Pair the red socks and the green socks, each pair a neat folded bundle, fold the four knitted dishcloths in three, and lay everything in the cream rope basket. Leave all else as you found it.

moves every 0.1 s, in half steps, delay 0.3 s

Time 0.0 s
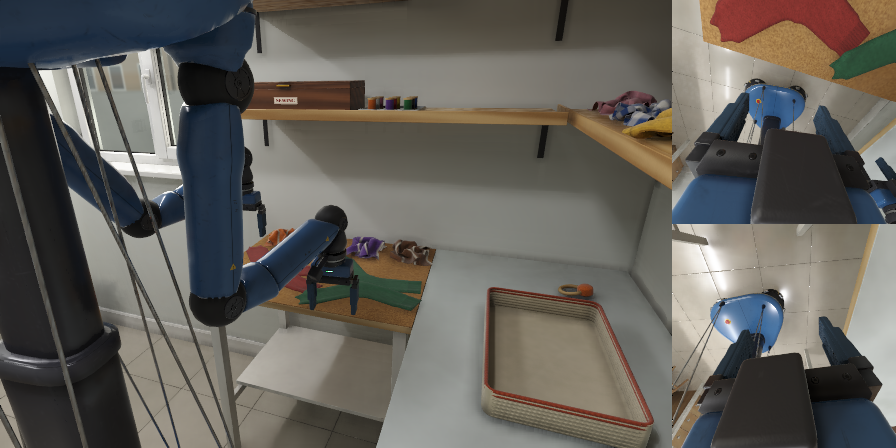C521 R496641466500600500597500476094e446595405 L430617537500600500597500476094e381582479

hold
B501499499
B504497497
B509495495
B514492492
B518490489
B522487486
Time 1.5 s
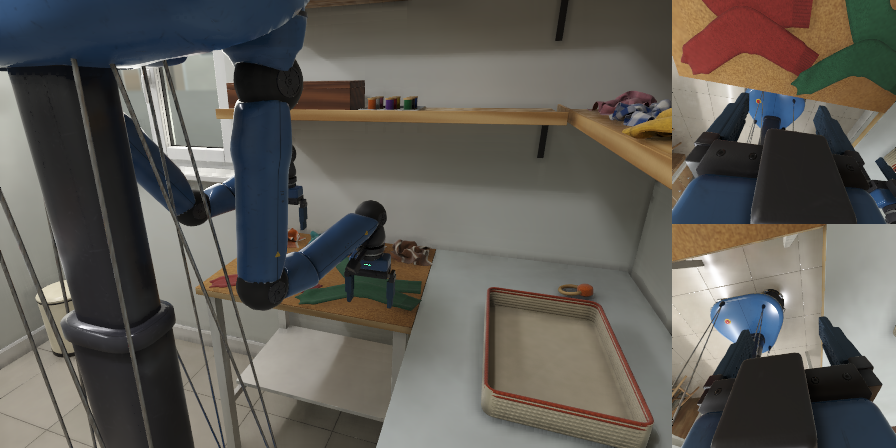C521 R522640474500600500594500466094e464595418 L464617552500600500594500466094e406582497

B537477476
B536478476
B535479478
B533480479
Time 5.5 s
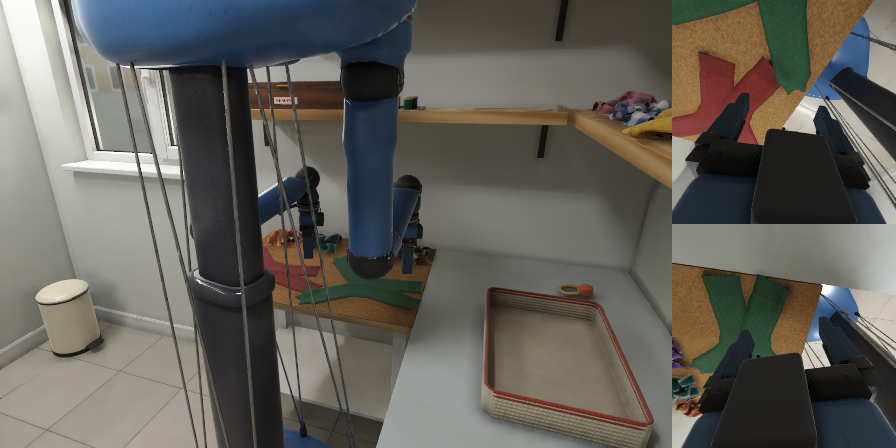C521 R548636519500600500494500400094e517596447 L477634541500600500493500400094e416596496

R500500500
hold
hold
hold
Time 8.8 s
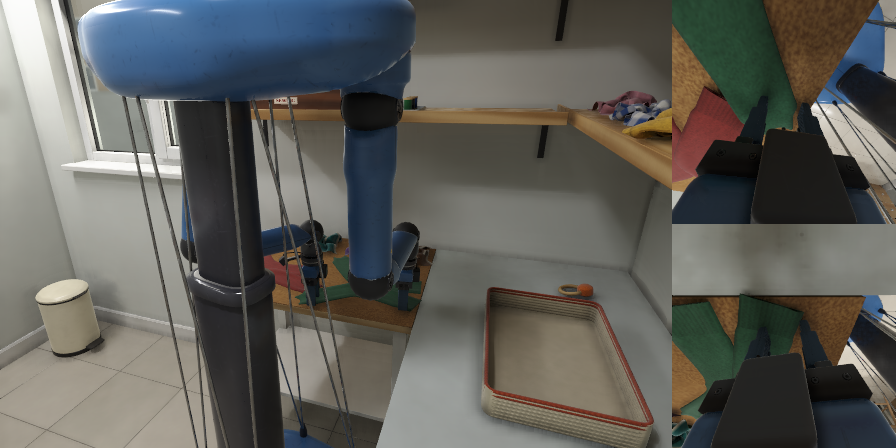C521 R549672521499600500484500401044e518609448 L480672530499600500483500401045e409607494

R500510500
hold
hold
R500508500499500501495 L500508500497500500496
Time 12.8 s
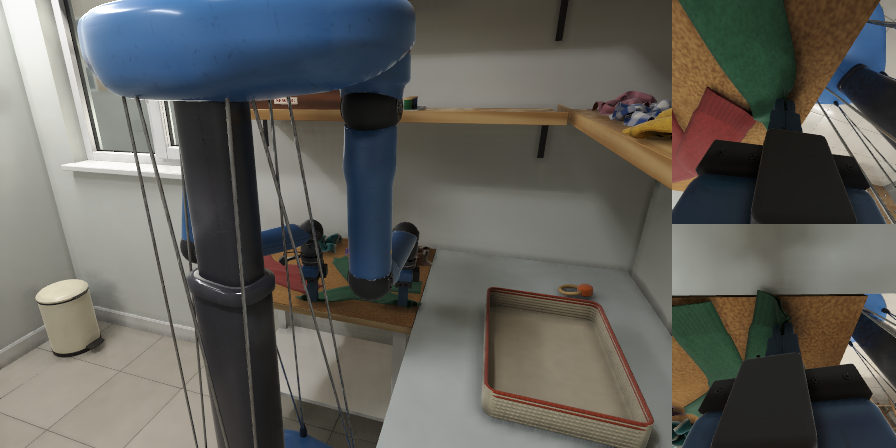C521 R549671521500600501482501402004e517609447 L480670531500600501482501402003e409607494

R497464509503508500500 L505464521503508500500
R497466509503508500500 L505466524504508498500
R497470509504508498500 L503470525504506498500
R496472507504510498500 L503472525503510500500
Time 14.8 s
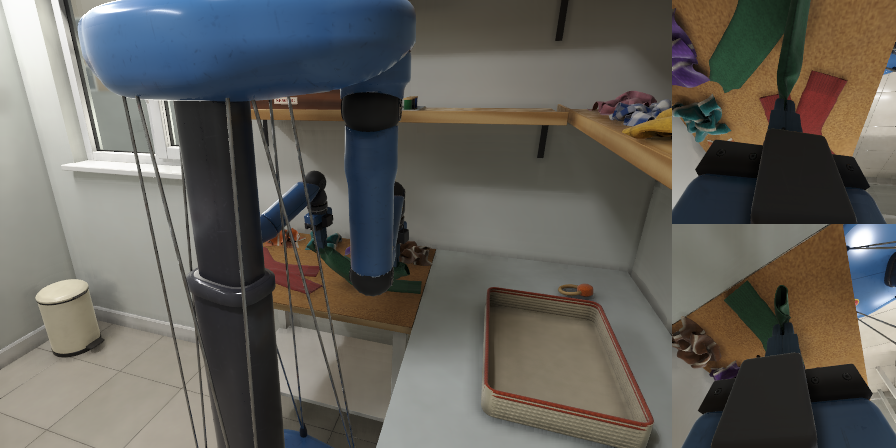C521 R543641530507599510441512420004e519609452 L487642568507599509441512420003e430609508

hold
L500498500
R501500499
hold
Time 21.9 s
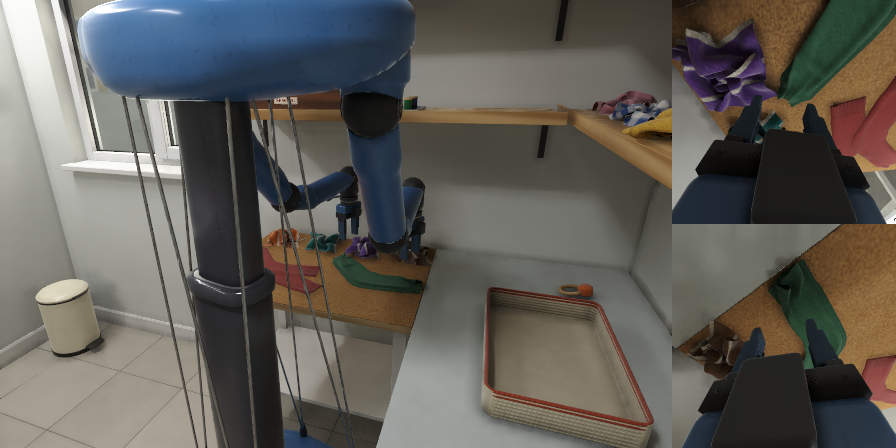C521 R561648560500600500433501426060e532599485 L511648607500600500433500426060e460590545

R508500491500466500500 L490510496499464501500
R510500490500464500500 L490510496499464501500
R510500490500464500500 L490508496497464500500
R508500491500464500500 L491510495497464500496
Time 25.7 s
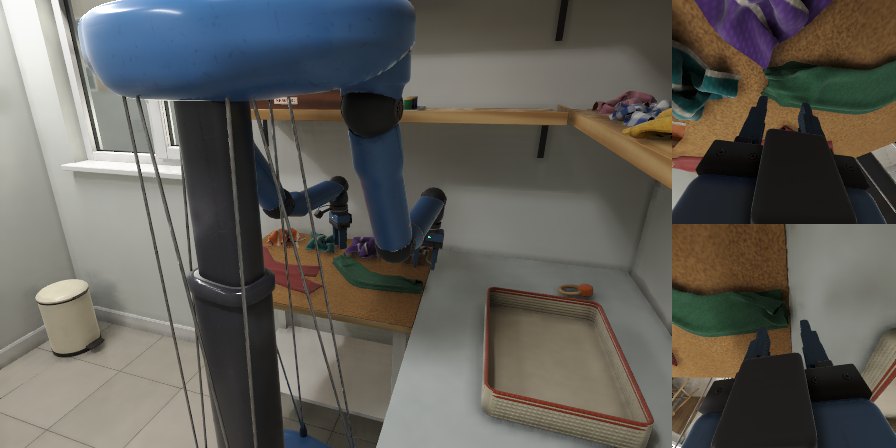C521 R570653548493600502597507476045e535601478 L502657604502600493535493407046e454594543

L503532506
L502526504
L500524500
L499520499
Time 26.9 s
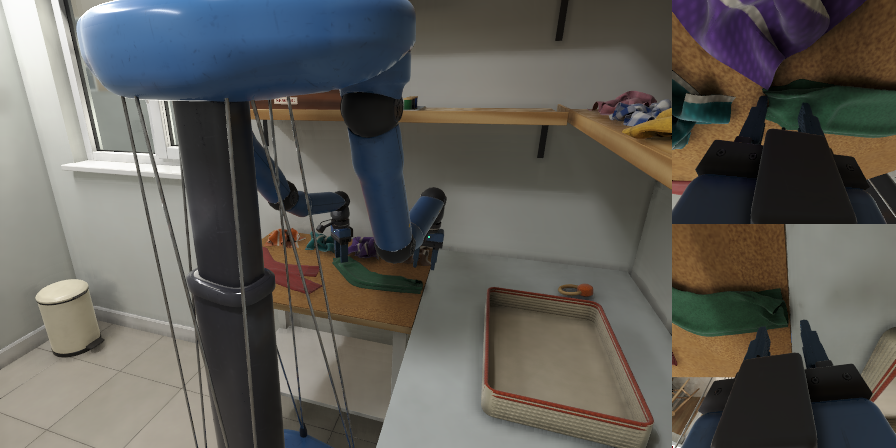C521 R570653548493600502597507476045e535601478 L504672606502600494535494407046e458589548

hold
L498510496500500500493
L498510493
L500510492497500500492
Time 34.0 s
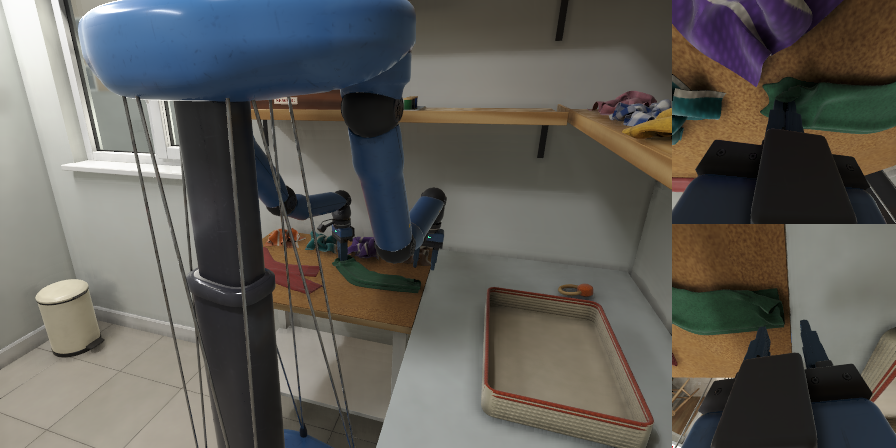C521 R570653548493600502597507476045e535601478 L505669603502600494536494407006e457592545

L508474480503496503500
L511474477507490504500
L513474471509488505500
L515476464509490505500
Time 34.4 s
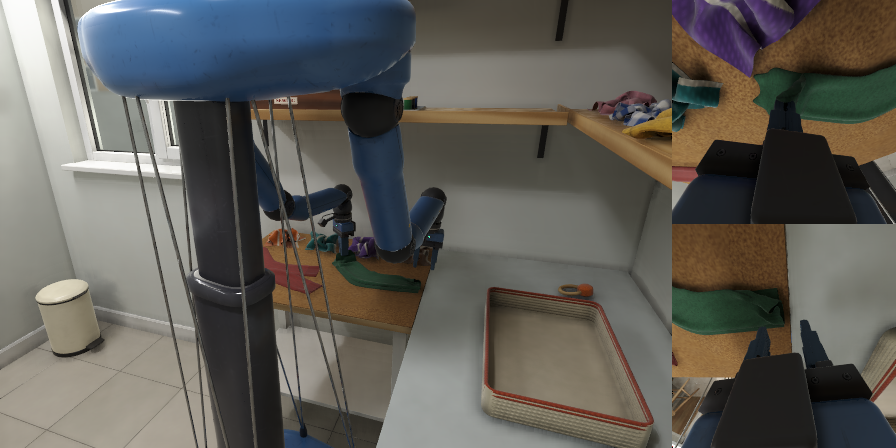C521 R570653548493600502597507476045e535601478 L506663599502600495536494407004e455595541

L517476459510490504500
L517480459509490503500
L511488474504494501500
L504496493501498501500
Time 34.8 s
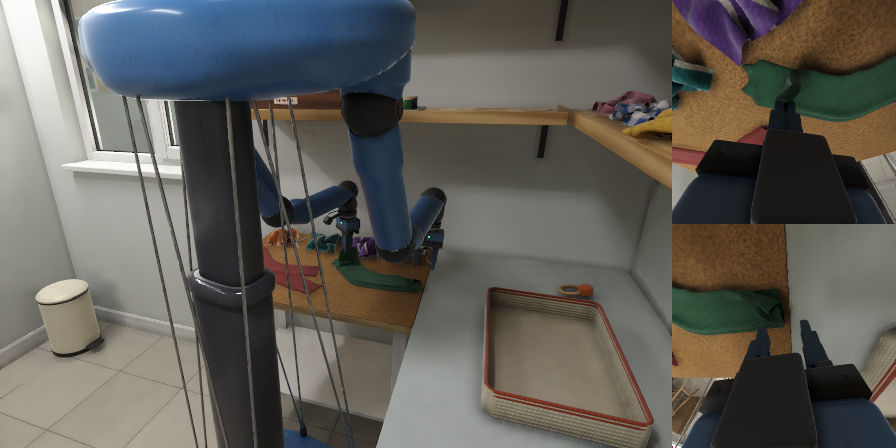C521 R570653548493600502597507476045e535601478 L509657592498600501544502410004e455598535

hold
hold
L512502484504494501500
L523502467509488505500
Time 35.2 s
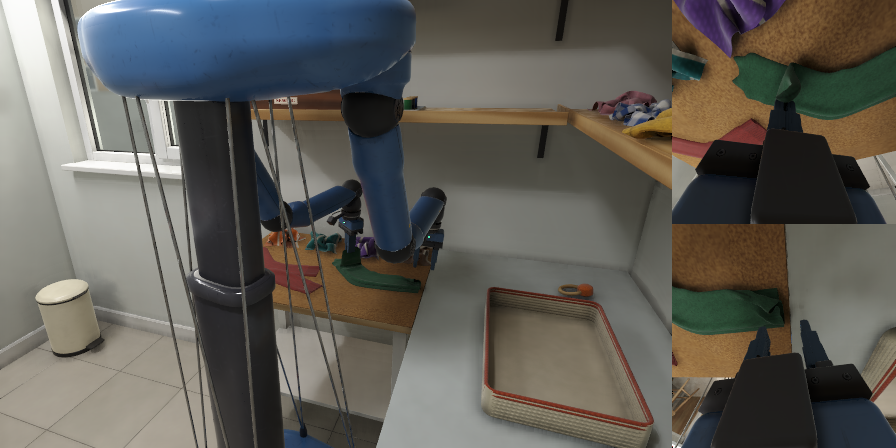C521 R570653548493600502597507476045e535601478 L511655588497600505547505412004e455599530

L526504461510486507500
L524508463509484505500
L523510467509484505500
L522512471509486505500
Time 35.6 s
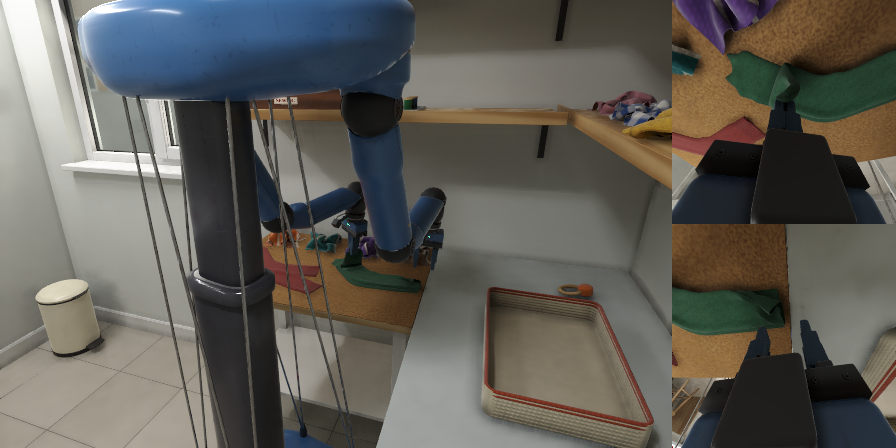C521 R570653548493600502597507476045e535601478 L514656583494599508552510415004e456600528

L522516474507488504500
L521518475507492504500
L519524477507494507500
L519530477507492507500
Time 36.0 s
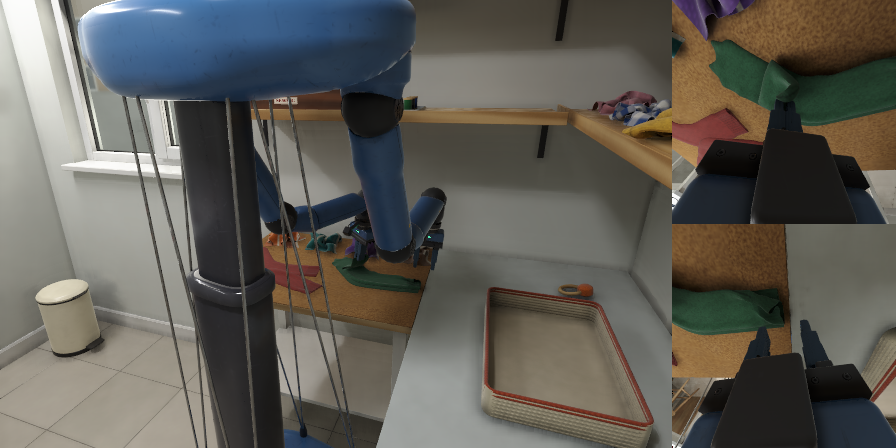C521 R570653548493600502597507476045e535601478 L520658576489598514560518422004e459599525

L518530478506492506500
L515528481507494504500
L514522485507494504500
L511514488506494506510
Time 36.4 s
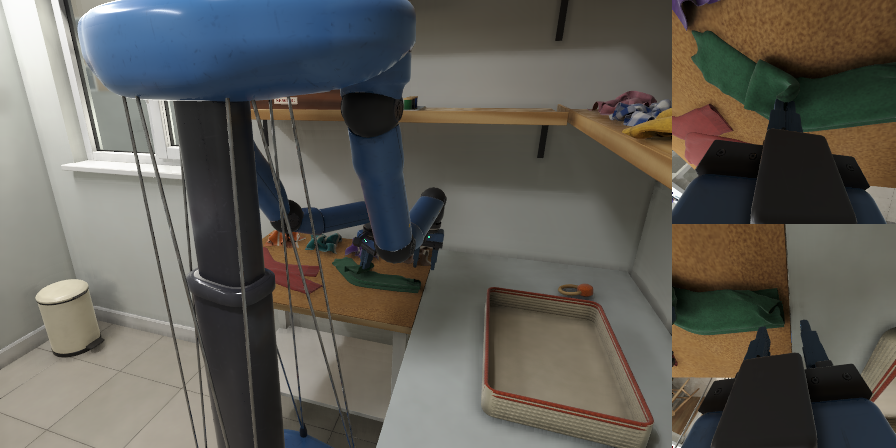C521 R570653548493600502597507476045e535601478 L524664571483597518564525427004e463598523

L508504491504496504506
L507500493501498501516
L506498494
L504498496500500500513
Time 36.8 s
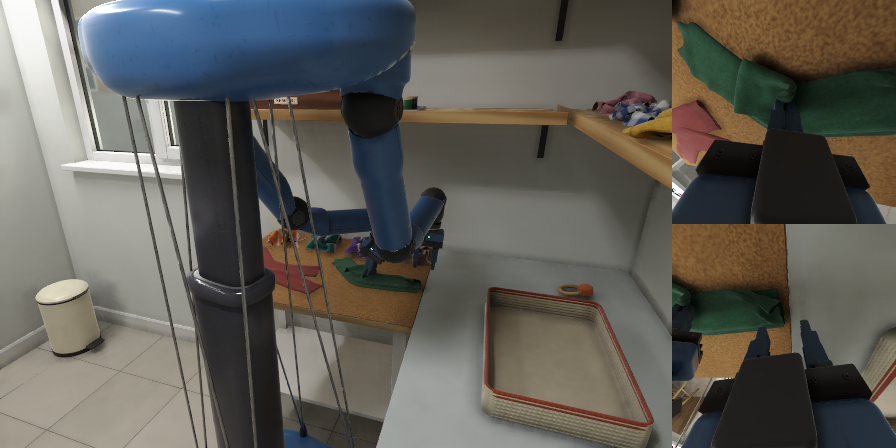C521 R570653548493600502597507476045e535601478 L527669568478595522566531431004e468595523

L506496494
L507494493500500500512
L507494490
L508492488
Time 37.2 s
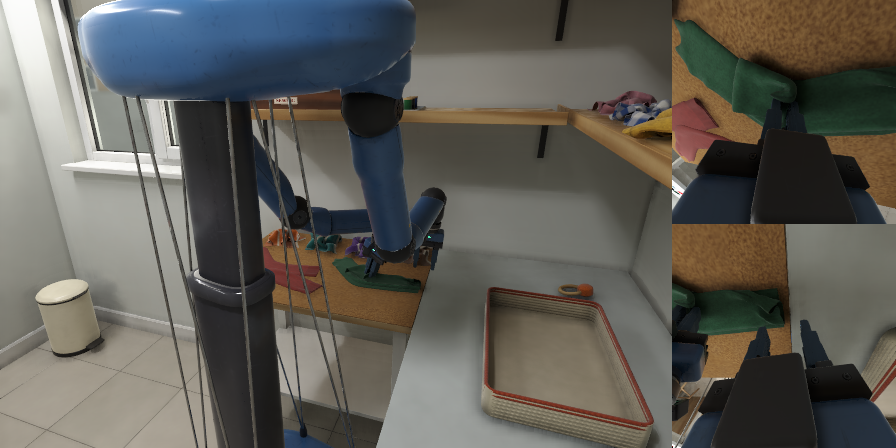C521 R570653548493600502597507476045e535601478 L528668567478595522566531432019e470595522

L508488491
L504486496499502499506
L499482501496504496500
L490478507491506492503
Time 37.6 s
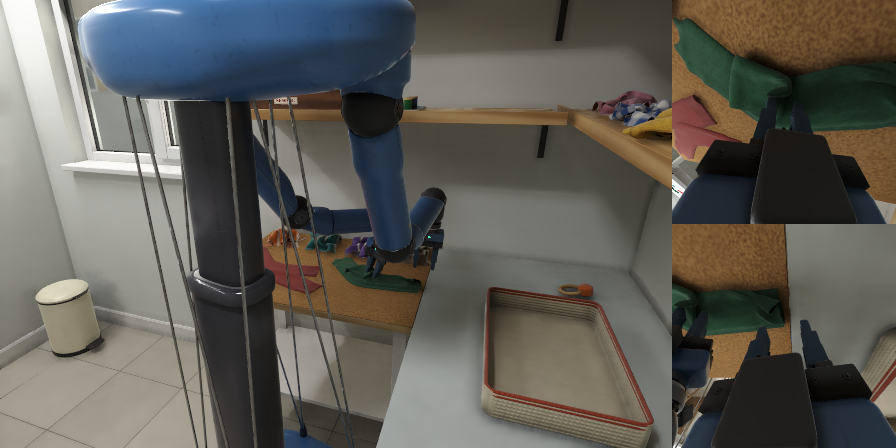C521 R570653548493600502597507476045e535601478 L530667565478595522566531432024e470594522

L485470516488508489500
L477466525488510492504
L474466530488510492500
L473468532488508492503
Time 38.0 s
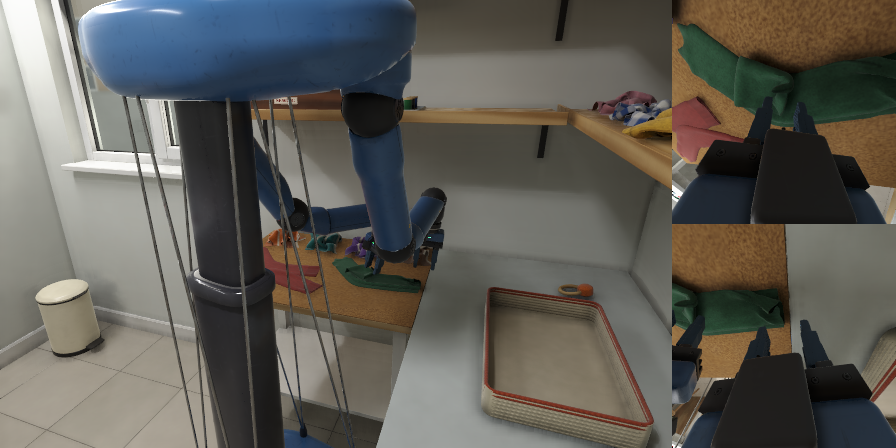C521 R570653548493600502597507476045e535601478 L529662566483597518565525428033e468596521

L473474532488508492500
L473484532490510490500
L474492533493510493500
L475498535494510497500
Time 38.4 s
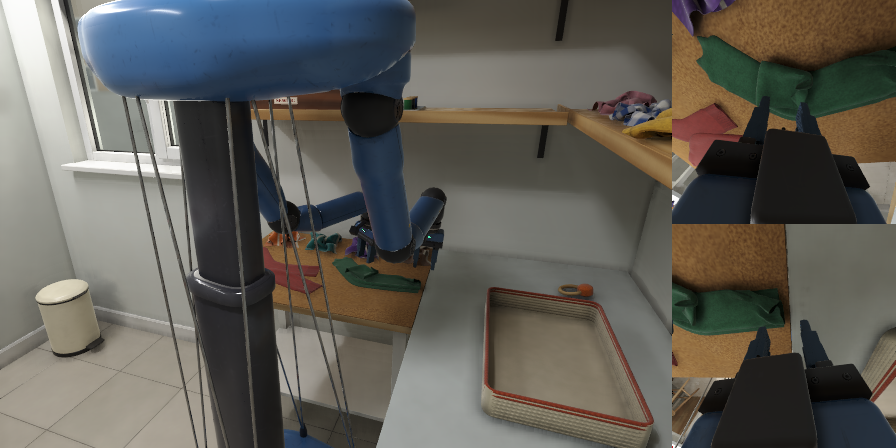C521 R570653548493600502597507476045e535601478 L523655572491599511561514422040e461599524

L475500535496512499500
L474500536497510500503
L474502539499510499500
L473502540497512497500
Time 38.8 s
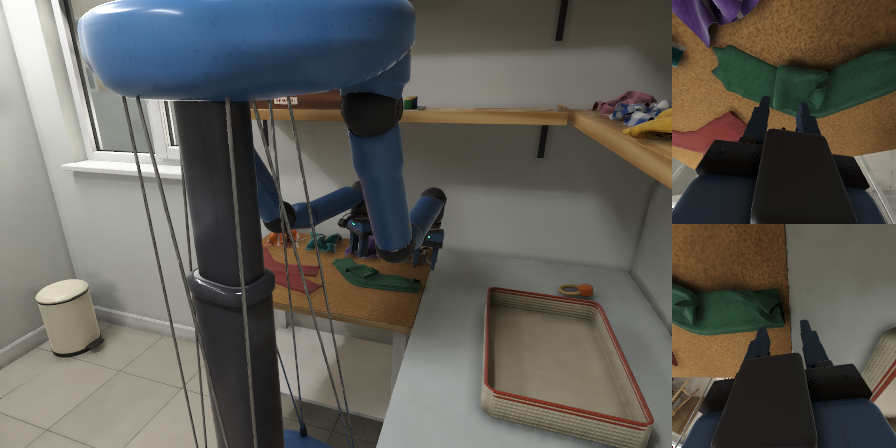C521 R570653548493600502597507476045e535601478 L518653580496600505555507416040e457599527

L471502542496512499500
L471504545497510500500
L473508546499510499500
L473508546497512497500
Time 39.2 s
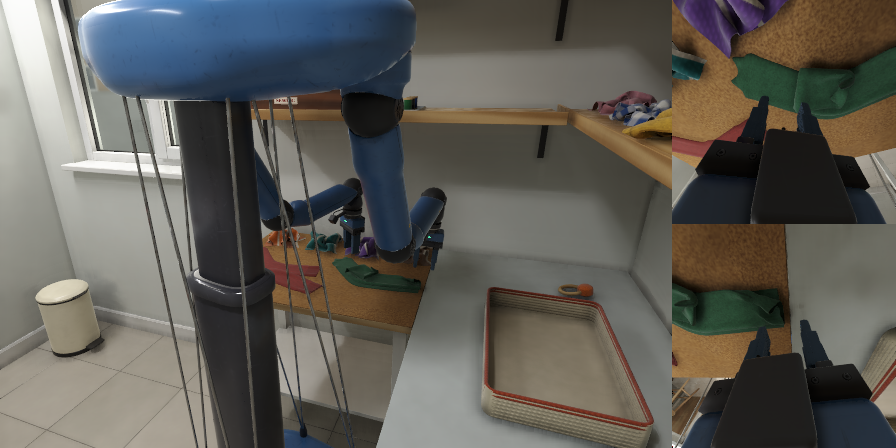C521 R570653548493600502597507476045e535601478 L512654589498600503547504412043e455599531

L472510547497512497500
L470512546499510499500
L481506529499506499500
hold
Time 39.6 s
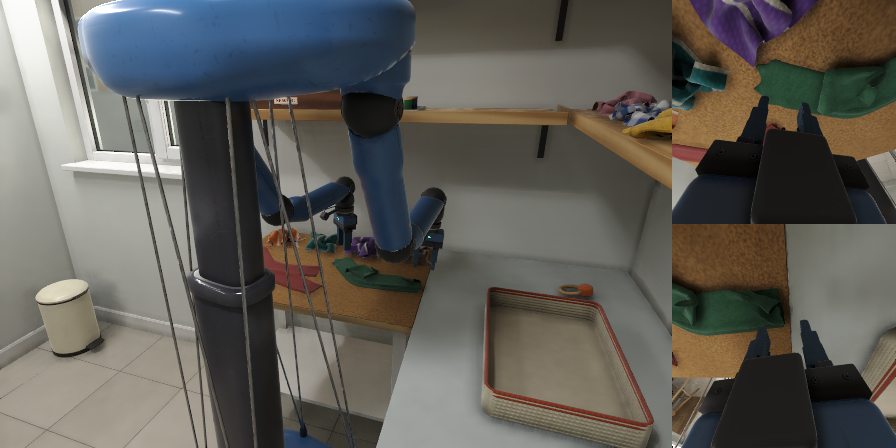C521 R570653548493600502597507476045e535601478 L506656599499600501539501408043e455597536

L500500500
hold
L501502499
L504520501499498501500
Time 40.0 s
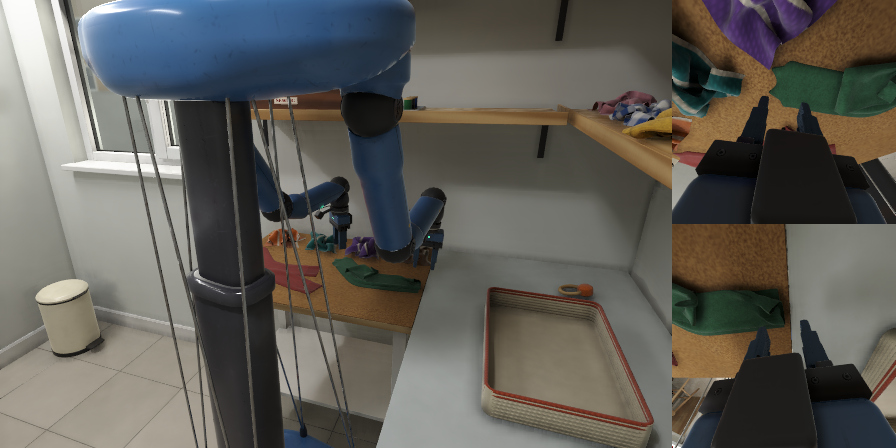C521 R570653548493600502597507476045e535601478 L502657604500600500536500407043e454595541

L507538501497498500497
L509542503499498499500
L507538501499496499495
L504532501497496497500
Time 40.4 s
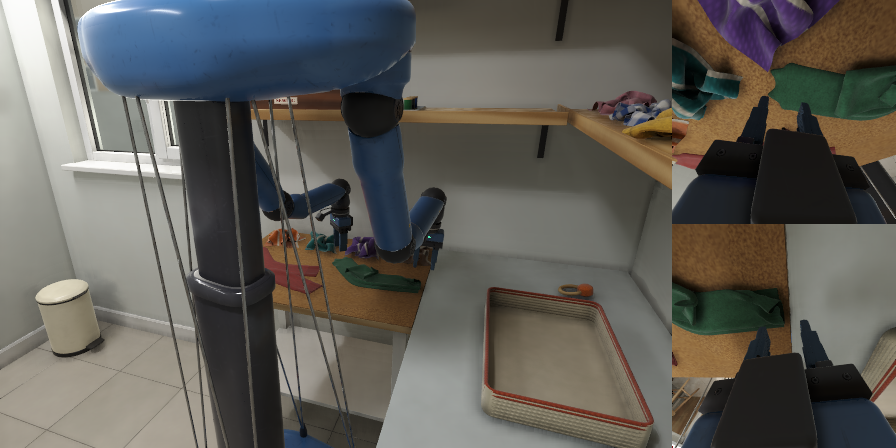C521 R570653548493600502597507476045e535601478 L503660604499600499536499407043e455595541

L504528501
L501524501499498499500
L500520500
L500516500
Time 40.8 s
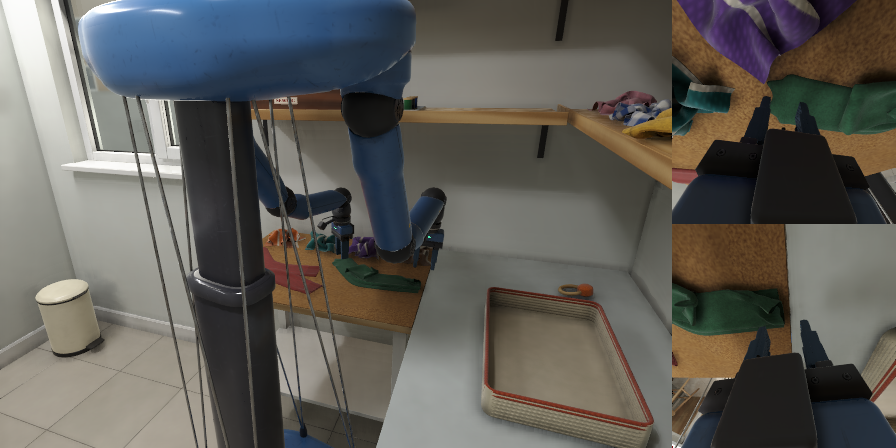C521 R570653548493600502597507476045e535601478 L504669605501600497539497408038e456593544

L500512500
hold
L499508499500500500493
hold
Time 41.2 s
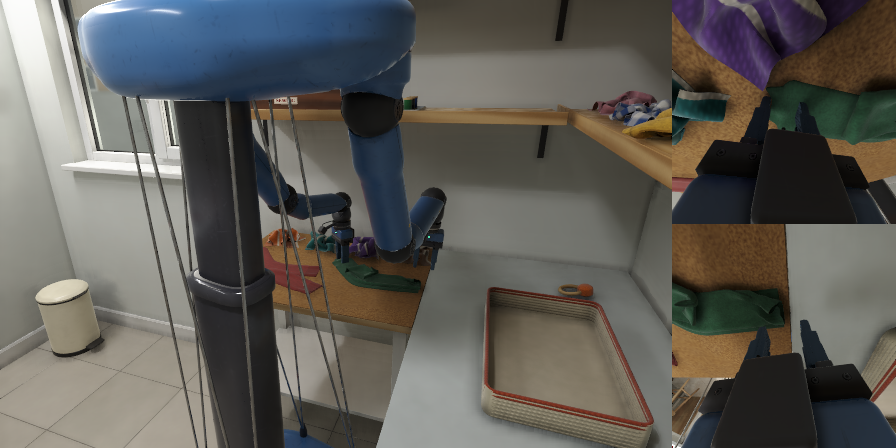C521 R570653548493600502597507476045e535601478 L505672605501600497539496408038e458591546

L500508497
L500508497499500501504
hold
hold
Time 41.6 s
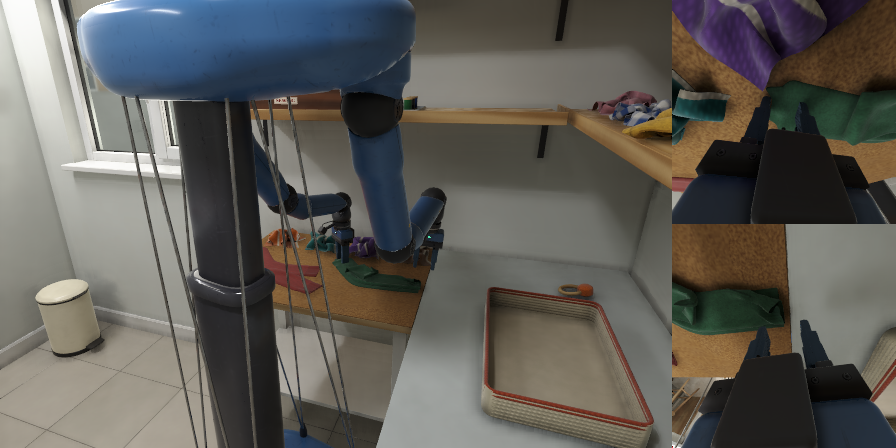C521 R570653548493600502597507476045e535601478 L505672605501600497539497408032e458591546

L498508496500502500493
hold
L500508494499500499490
L500508492
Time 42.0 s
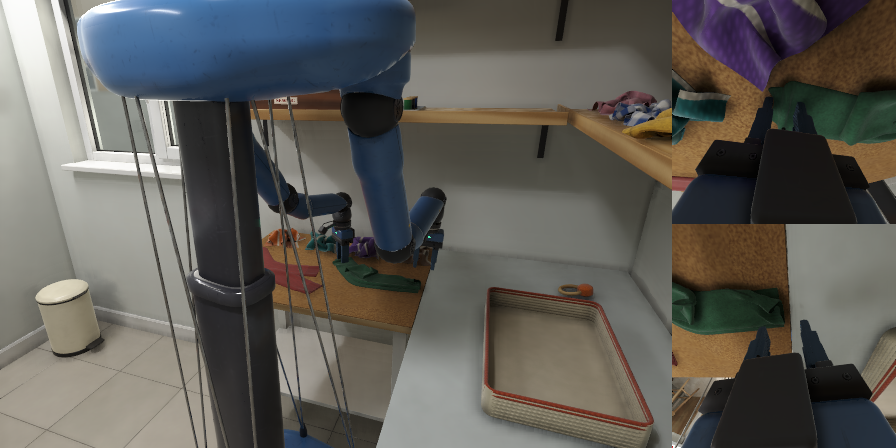C521 R570653548493600502597507476045e535601478 L505672605501600497539497408032e458591546

L500508492499500501490
L501508490
L500508492499500501493
L500508492
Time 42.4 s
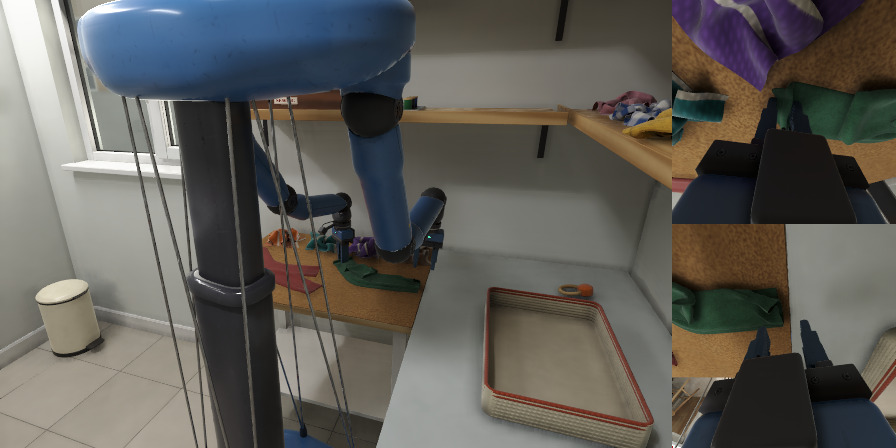C521 R570653548493600502597507476045e535601478 L505672604501600497539497408016e458591545

L500508494500500500500
L498508493
hold
hold
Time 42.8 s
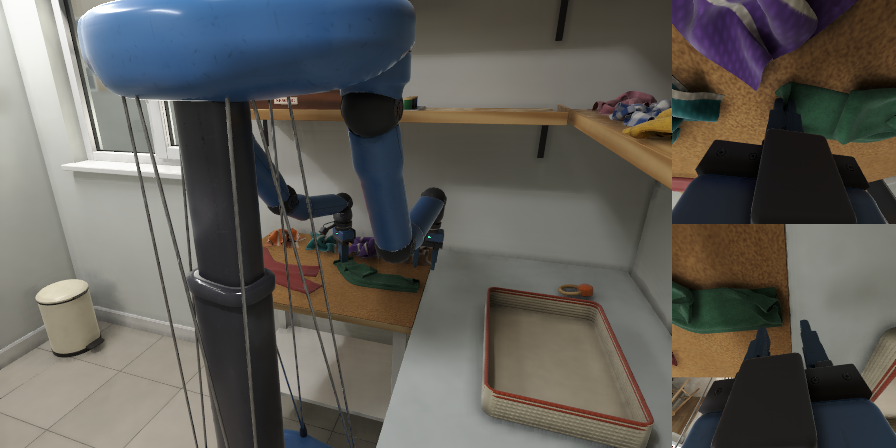C521 R570653548493600502597507476045e535601478 L506672603501600497539497408005e458592545

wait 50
L498496493
L500484492
L504474490500500500495
L504470487
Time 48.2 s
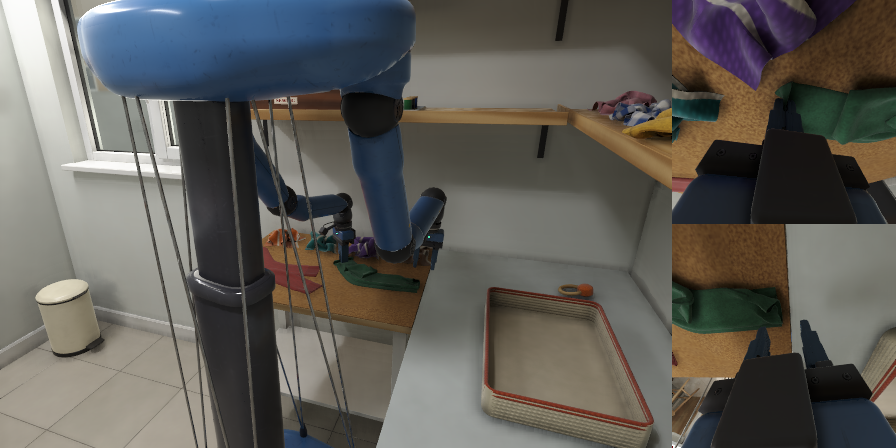C521 R570653548493600502597507476045e535601478 L506672603501600497539497408005e457592544

L504472484
L505474483
L508472480501496501500
L511468474504490504500
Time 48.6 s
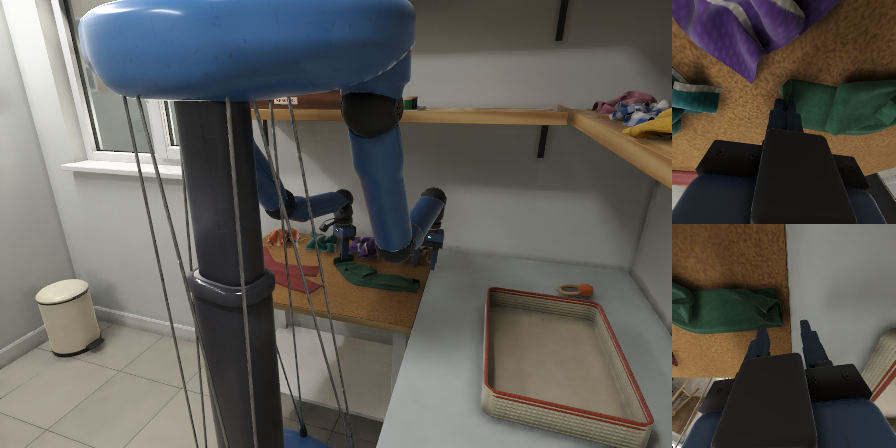C521 R570653548493600502597507476045e535601478 L506668601501600497539497408005e456594541

L515470467507490504500
L519470463507490504500
L519476460507488504500
L520484461506488503500
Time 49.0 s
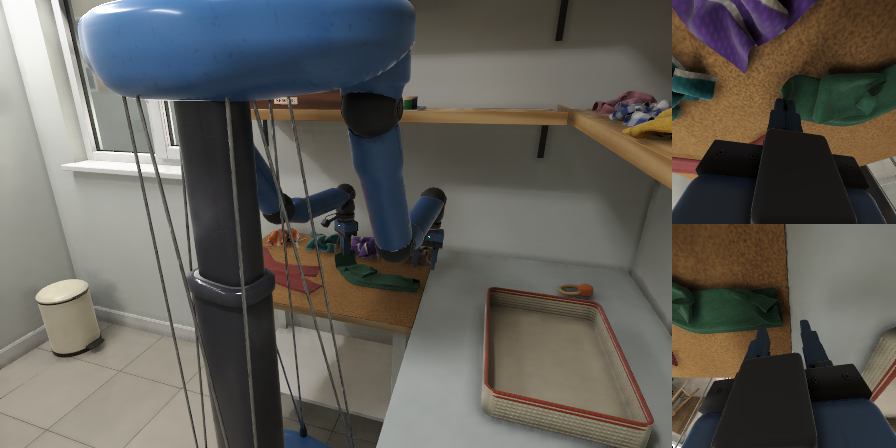C521 R570653548493600502597507476045e535601478 L508661596500600499542499409004e455597537

L522494463507490504500
L523500467509488505500
L523504467509488505500
L523506467509488505500
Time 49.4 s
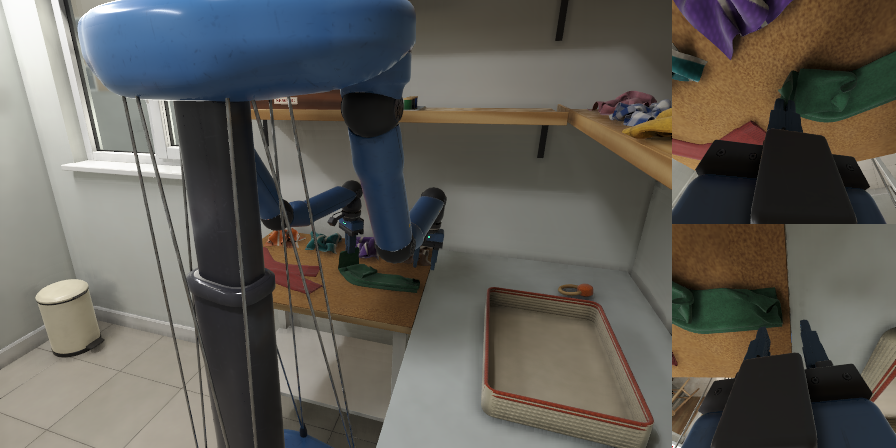C521 R570653548493600502597507476045e535601478 L512656588497600504550505413004e455599531

L522508468509488505500
L522508471509488505500
L522512474507490507500
L519516477509490508500
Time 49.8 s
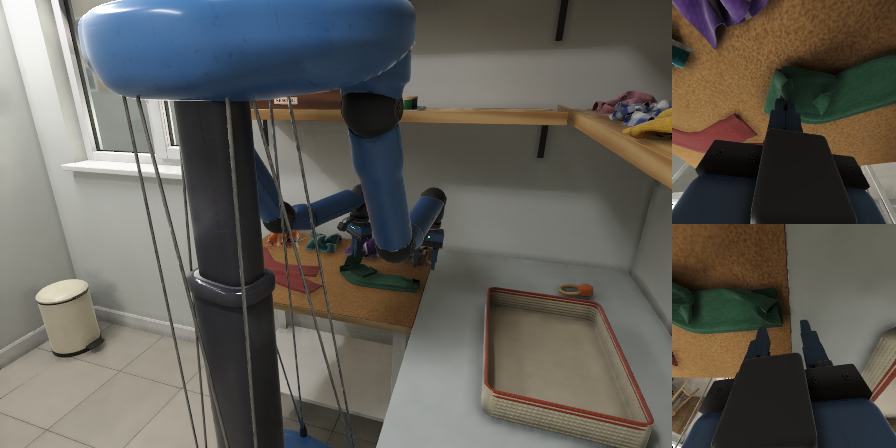C521 R570653548493600502597507476045e535601478 L517657580492599511557513419004e457599526

L516520480510490507500
L517524483510492507500
L517528483509492508500
L515528484507492507500
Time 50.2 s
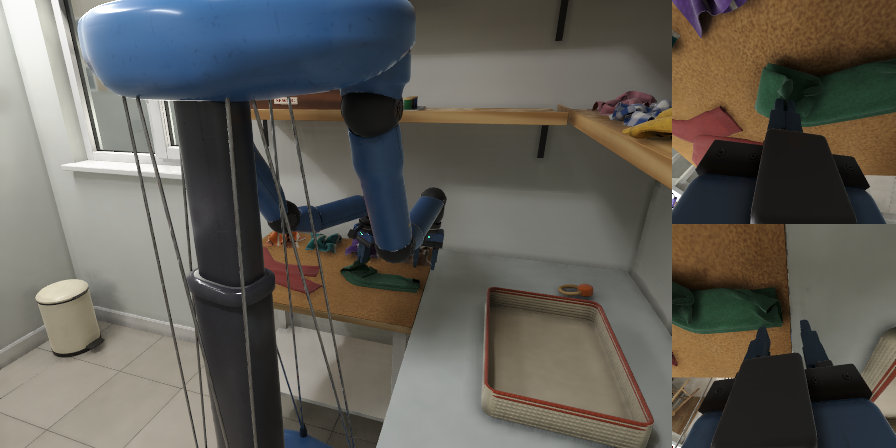C521 R570653548493600502597507476045e535601478 L522660574486598516562521425004e462598524

L508518491506494503500
hold
L497500500500500500500
hold
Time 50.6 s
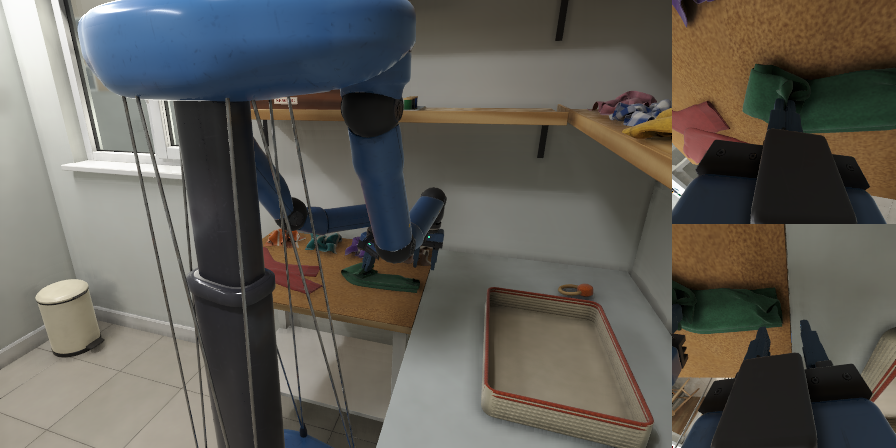C521 R570653548493600502597507476045e535601478 L525666571479595521565530431004e467596523

hold
L501502499500500500510
L506506497500500500514
L507506496
